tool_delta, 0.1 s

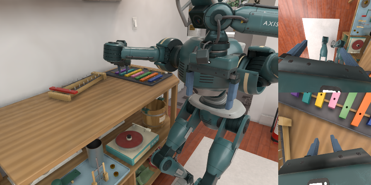R -125 381 1222, -3 94 35, 100 6 -8, 39. L 183 227 460, 0 100 0, -65 0 76, 110. Base. Camera 476, -2 41 91, 100 4 0

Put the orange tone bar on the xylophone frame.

R527547508492500516500 L500500500 B500500500
